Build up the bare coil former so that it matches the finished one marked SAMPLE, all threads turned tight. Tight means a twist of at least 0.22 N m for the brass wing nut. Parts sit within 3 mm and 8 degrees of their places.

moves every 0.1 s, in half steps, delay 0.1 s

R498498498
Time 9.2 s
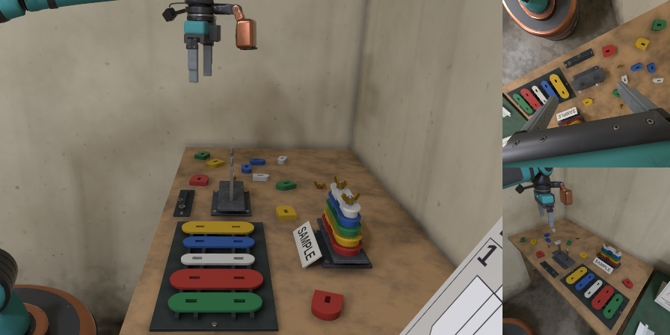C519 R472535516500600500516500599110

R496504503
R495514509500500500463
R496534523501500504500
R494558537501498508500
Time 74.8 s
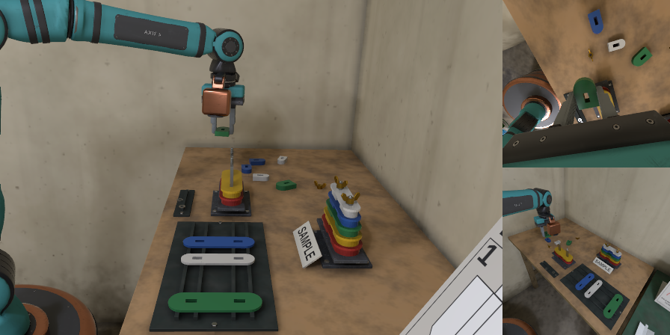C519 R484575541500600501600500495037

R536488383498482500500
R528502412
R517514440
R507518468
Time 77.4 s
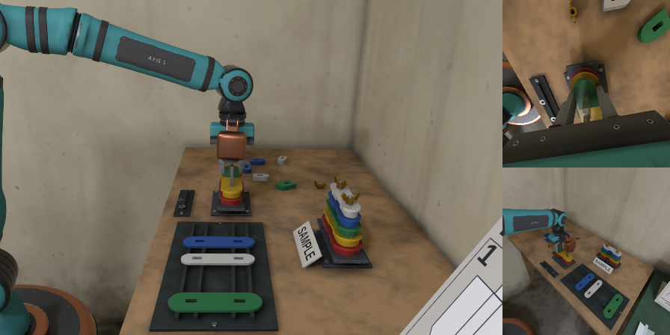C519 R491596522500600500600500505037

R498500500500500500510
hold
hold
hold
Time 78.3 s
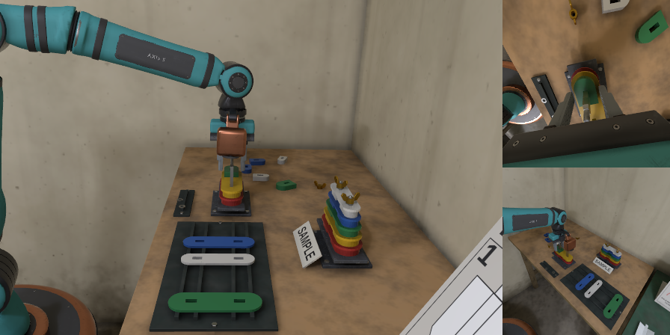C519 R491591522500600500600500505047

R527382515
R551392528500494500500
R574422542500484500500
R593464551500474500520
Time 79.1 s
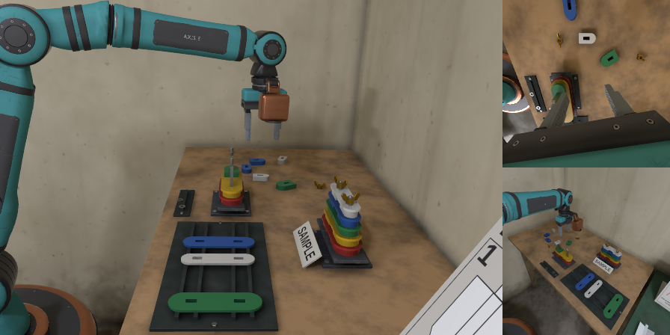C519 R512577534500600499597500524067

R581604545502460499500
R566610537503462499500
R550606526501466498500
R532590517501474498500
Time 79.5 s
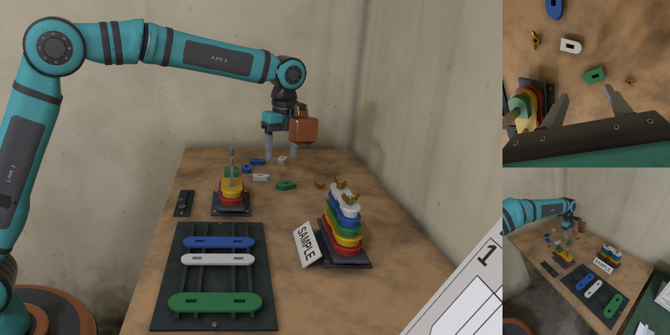C519 R525593541499600500590501545067

R516570508501484498500
R505548503
R500528500
R500514500
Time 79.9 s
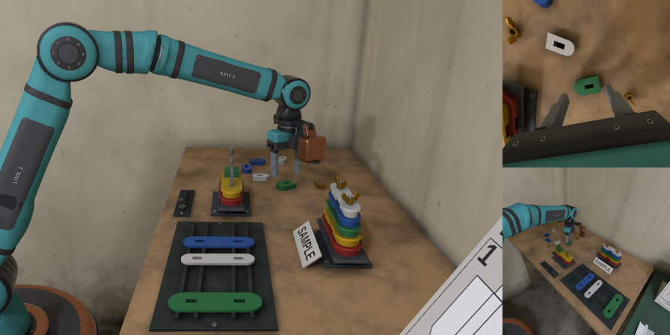C519 R528605543500600500585500553067

hold
hold
hold
hold
R498506499
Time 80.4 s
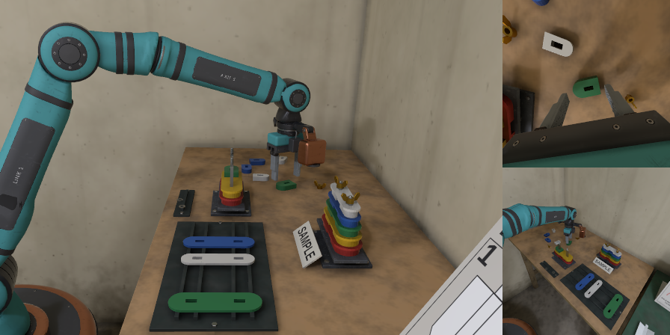C519 R529606543500600500585500553067

R498516499
R498526499
R498530499
R498528499
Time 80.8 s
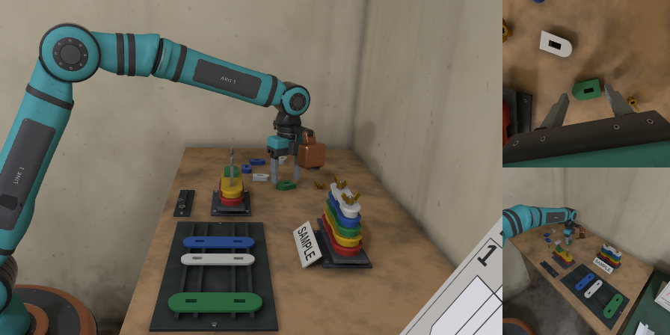C519 R529609543500600500585500553067

R498524499
hold
hold
R497502498
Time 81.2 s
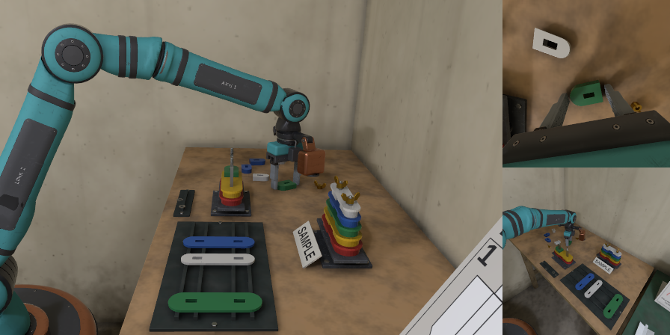C519 R529613543500600500585500553067

R497500498500498500476
hold
R498496499
hold
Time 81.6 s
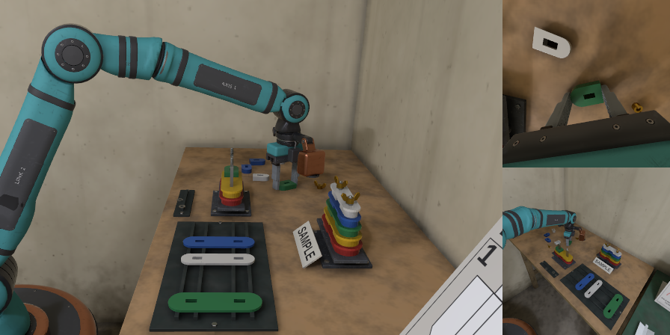C519 R528613543500600500585500553053

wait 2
R498484499
R497468498500498500500
R494442491500490500500
R486420484500478500500
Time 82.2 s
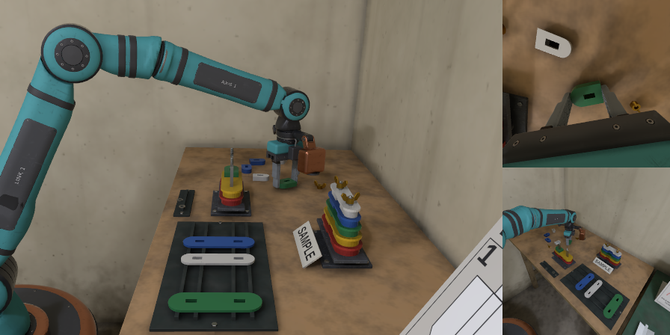C519 R528611543500600500584500554053

R475406472500466500500
R466400462500458500500
R456402449500452500500
R451408441500450500500
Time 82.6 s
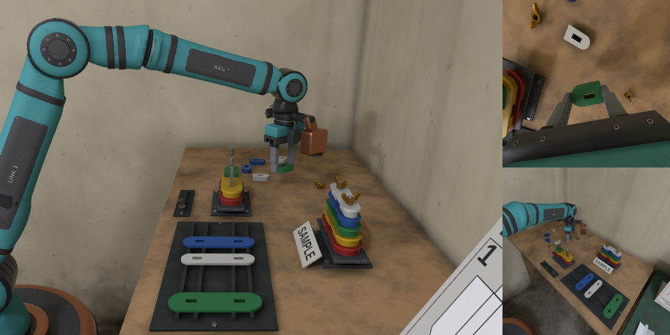C519 R524595538500600500571500571053

R442416434500448500500
R438422429500448500500
R434430425500450500500
R433434422500450500500
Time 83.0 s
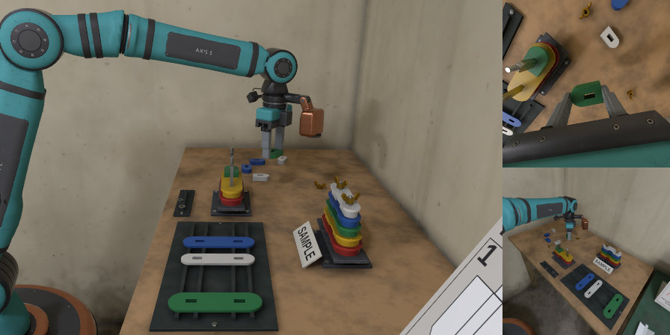C519 R515583527500600500548500588053

R431440419500450500500
R428448416500448500500
R425454415500448500500
R424464414500450500500
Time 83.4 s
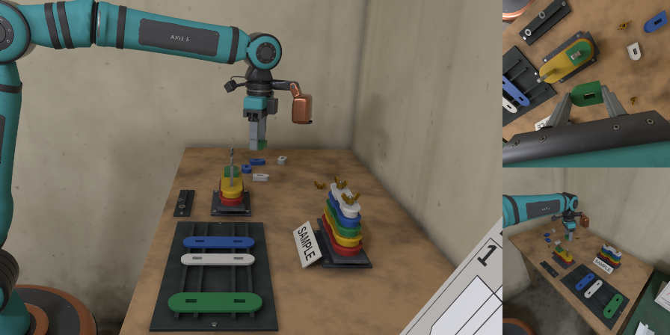C519 R506575516500600500525500597053

R429476417500454500500
R434490425500460500500
R451506442498472500500
R467518461498482500500
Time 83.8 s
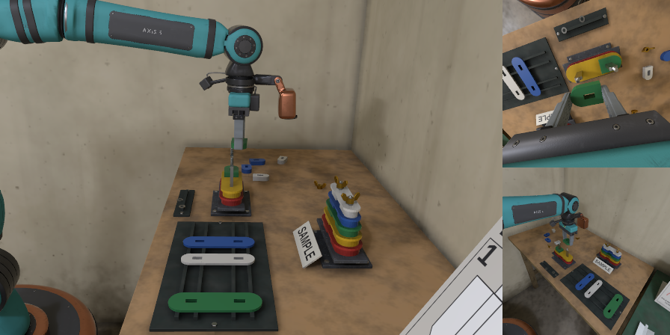C519 R494572502500600500499500600053

R482520480
R490516492
hold
R496502498
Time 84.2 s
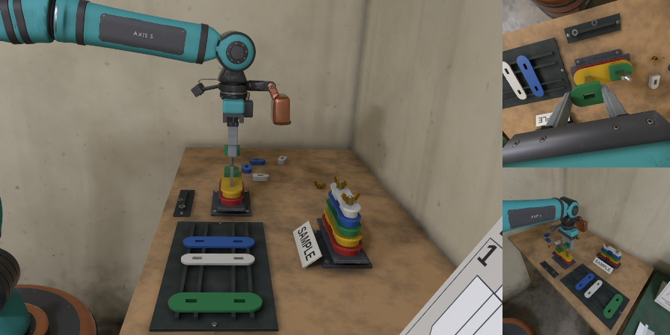C519 R492575500500600500495500600053

hold
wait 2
R498504500
R498512500
R498518500
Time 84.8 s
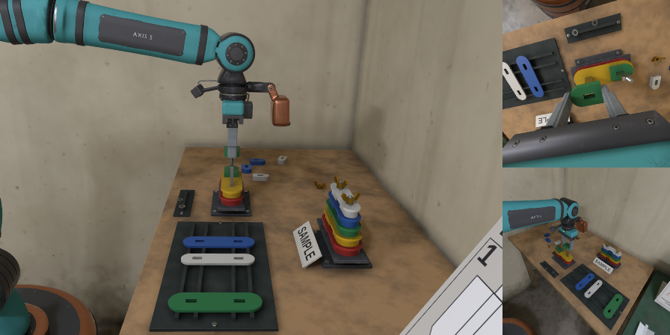C519 R492577500500600500495500600053

R498524498
R498530498
R498536498
R498546500
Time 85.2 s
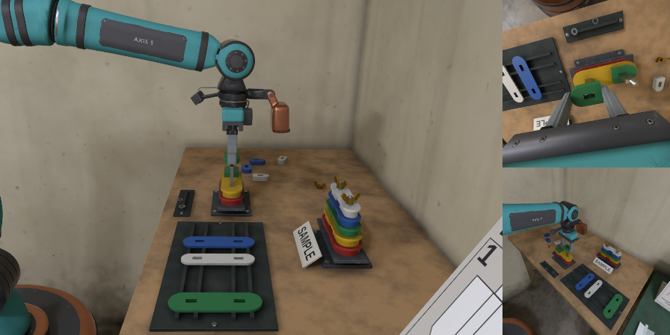C519 R492581500500600500495500600053

R498554500
R498564500
R498570498500500500500
R496556498
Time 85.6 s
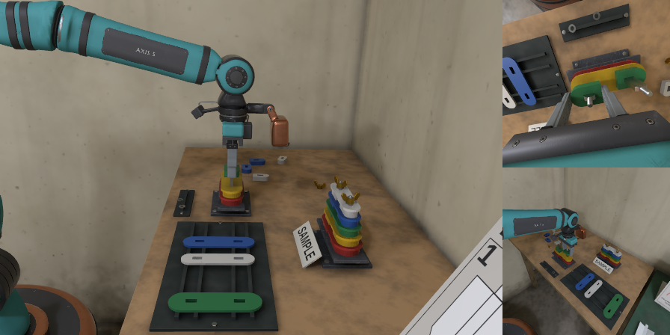C519 R492591500499600500495500600053

R496538498
hold
R498508500
hold
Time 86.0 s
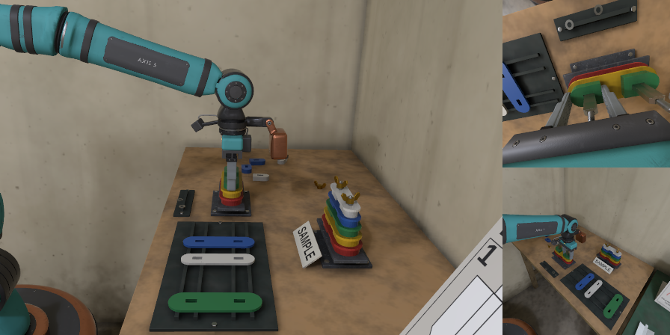C519 R492596500500600500495500600053

hold
hold
R498498498500500500510
hold
hold
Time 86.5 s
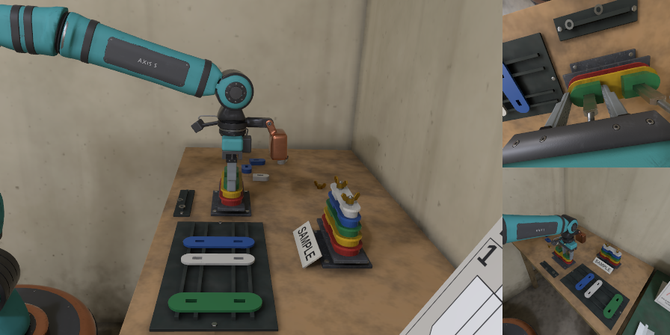C519 R492597500500600500495500600063

hold
R498494500
R498484500
R498466500
R498434500
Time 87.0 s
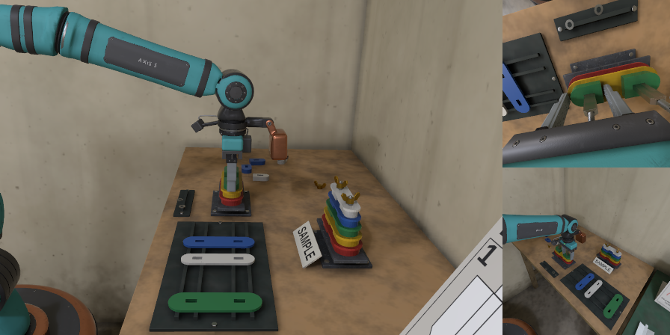C519 R492596500500600500495500600063

R498404498
R498384498
R498382494
R497404472
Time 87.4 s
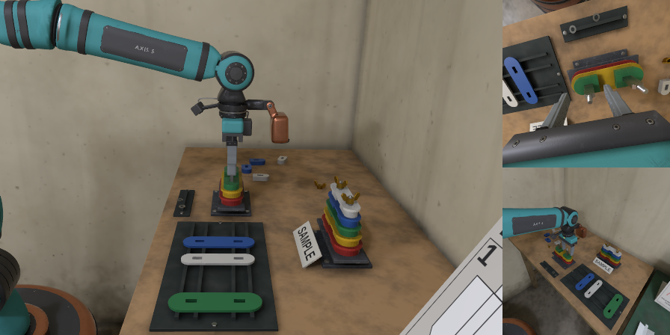C519 R492584500500600500495500600063

R497430442
R495462404
R496486378
R495508360
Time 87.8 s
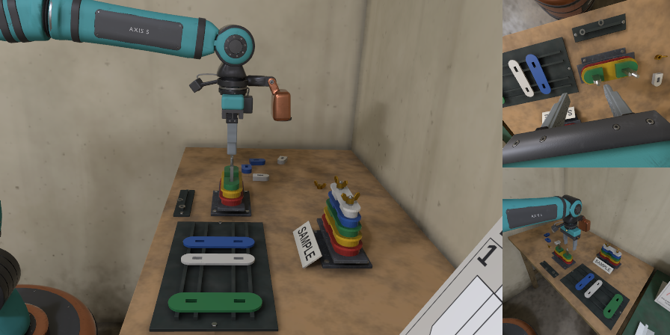C519 R492571490500600500495500600063

R496520354500500500493
R494530351
R496534352
R496538352
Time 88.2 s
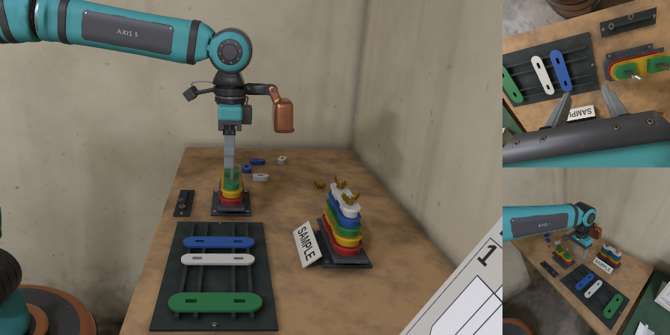C519 R491574468500600501495499600056

R496542352
R496546354
R495548356
R495552358
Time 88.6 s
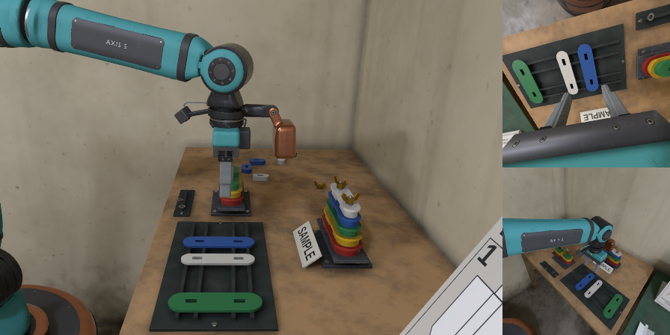C519 R491581444500600501495499600056

R495556358
R495560360
R495562362
R497566372
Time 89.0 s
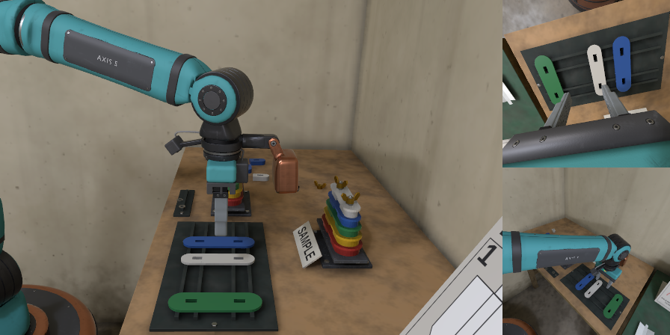C519 R491590422500600501495499600056

R496568388
R496562418
R497552448
R499536474
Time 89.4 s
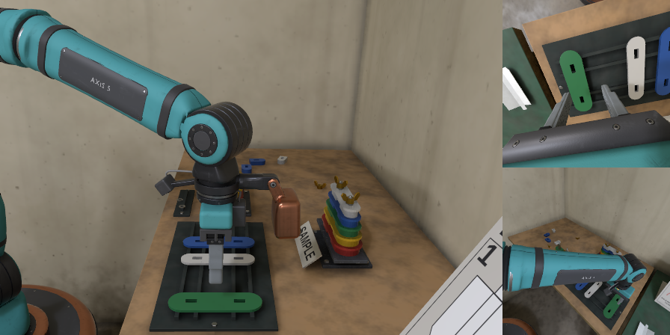C519 R490599406500600501495499600056

R499522490
hold
R498504500
hold
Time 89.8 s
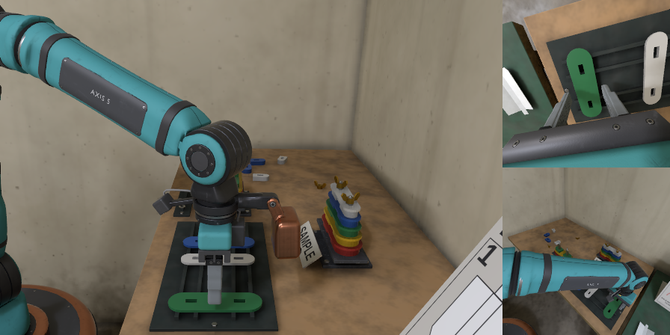C519 R490604403500600500495500600056

hold
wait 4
R500496504
hold
hold
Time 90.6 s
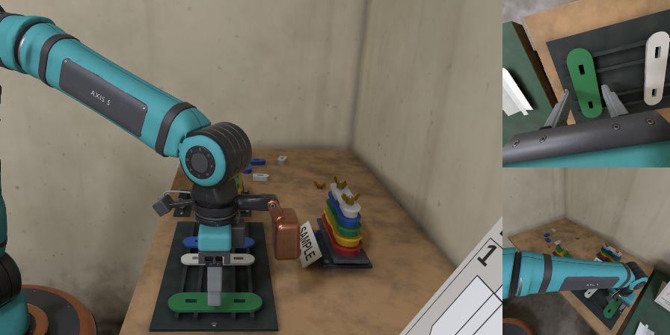C519 R490604403500600500495500600056

hold
hold
R498504502
R498512502
R500522502
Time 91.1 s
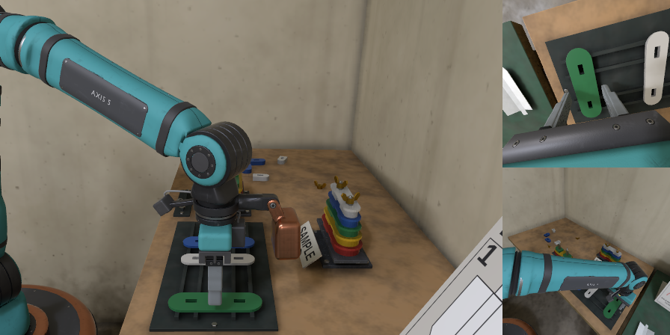C519 R490605403500600500495500600056

R500528502
R500528502
R498524502
hold
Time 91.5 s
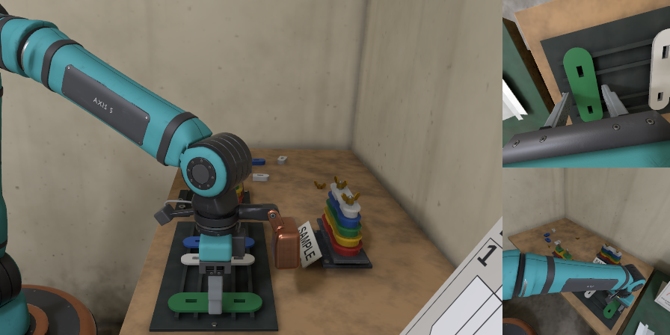C519 R491609403500600500495500600056

hold
hold
R500500502500500500478
hold
R500498502
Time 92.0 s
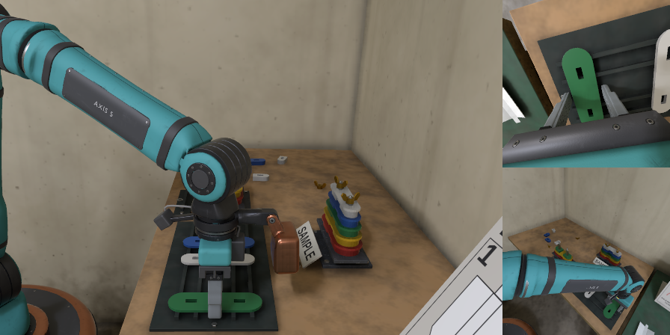C519 R491611403500600500495500600056

hold
hold
hold
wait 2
R498484502
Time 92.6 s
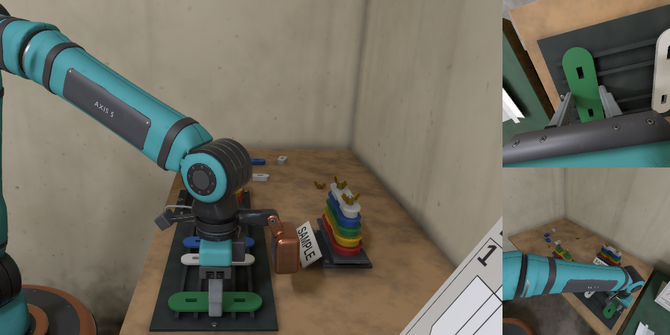C519 R491611403500600500495500600046

R498468504500502500500
R497442518500510500500
R498424534500518500500
R500414558500530500500
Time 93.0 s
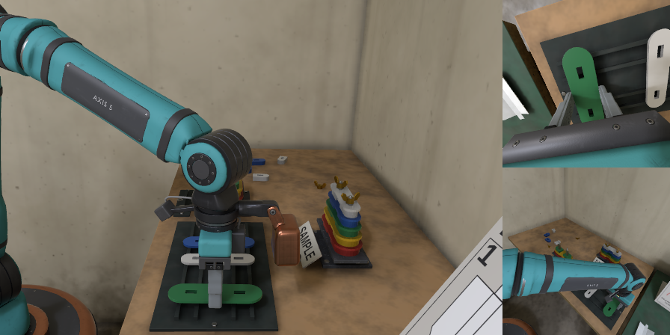C519 R491604405500600500499500600046

R499414578500540500500
R499422594500546500500
R499428606500548500500
R499436611500550500500
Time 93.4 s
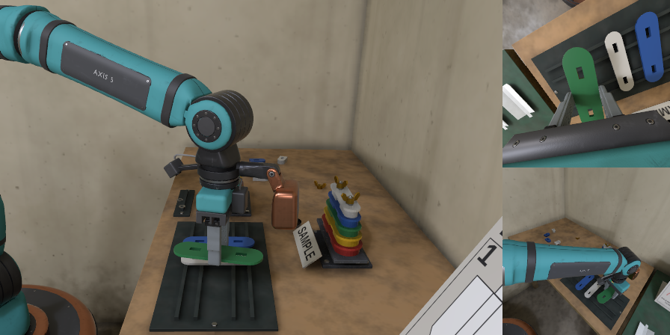C519 R491592418500600500522500598046

R499444615500550500500
R498450618500550500500
R499454620500550500500
R499458622502552499500
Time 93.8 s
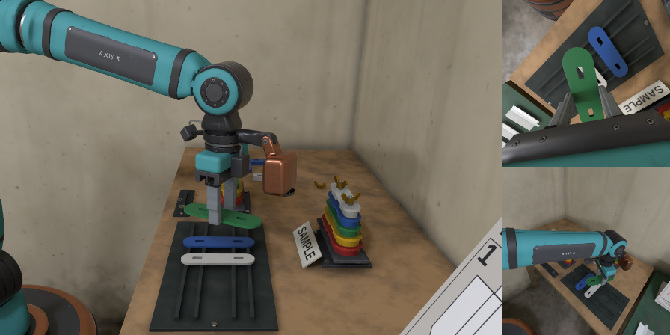C519 R491584434500600500545501589046

R498460622502552499500
R500464621502550499500
R500468623500550500500
R499470623500550500500
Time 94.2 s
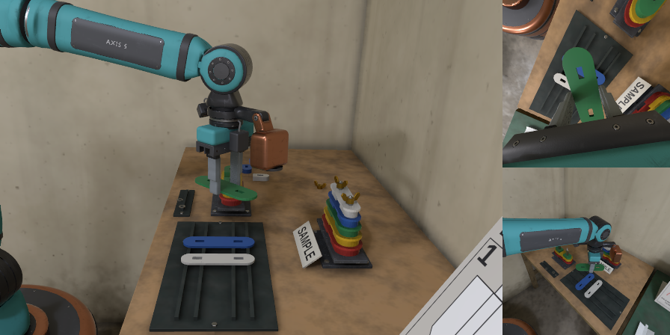C519 R491578456500600500571500571046

R500472624501550499500
R497474625503550500500
R499476624503550500500
R499480626502552501500
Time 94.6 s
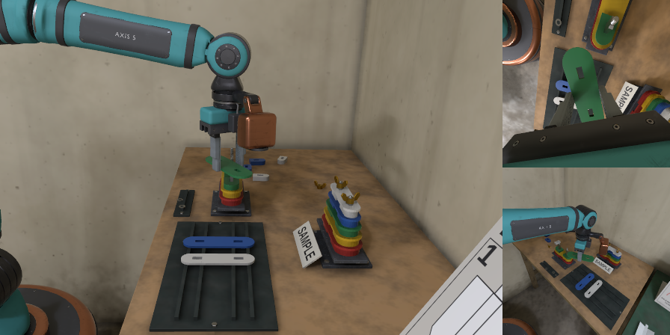C519 R491574476500600500587500549046

R499484625502552501500
R499488625502550501500
R498492623500550500500
R498500616500544500500
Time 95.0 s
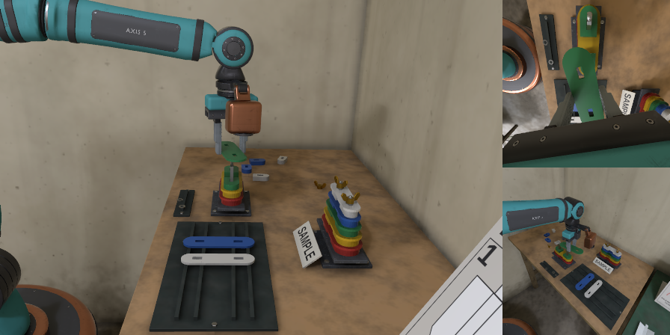C519 R491572495500600500598500522046

R498508606502536500500
R499516581502524500500
R500522554
R500520528
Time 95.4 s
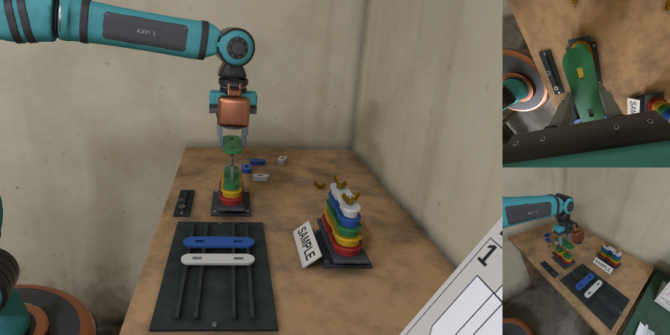C519 R491574509500600500600500507046

R497516512
hold
hold
hold
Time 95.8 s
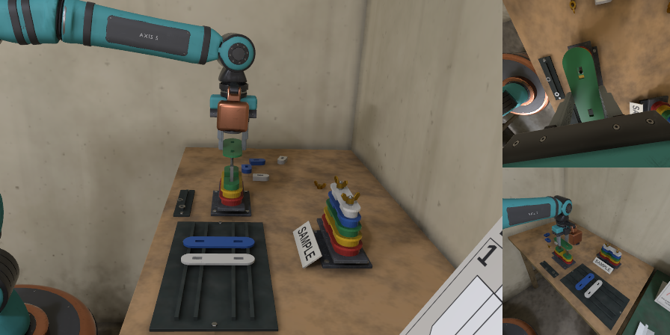C519 R491577512500600500600500505046

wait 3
R498498496
hold
hold
R498496496
hold
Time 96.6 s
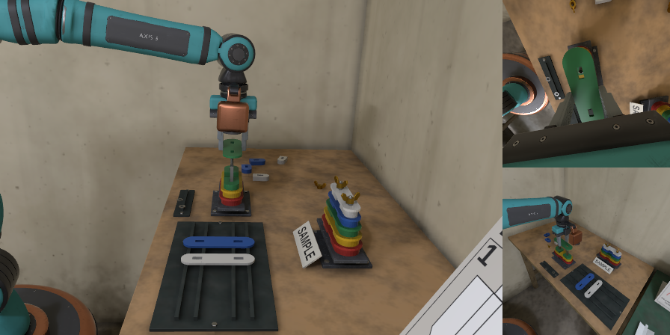C519 R491577511500600500600500505046

R498496498
hold
R498498500
R496504498
R496514498
R496522498
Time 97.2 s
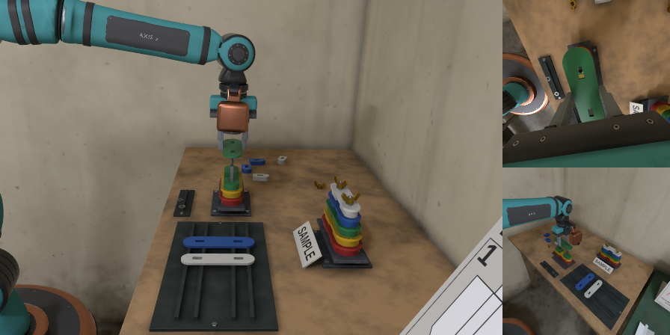C519 R491577511500600500600500505046

R498528498
R498534498
R498542498
R498554500
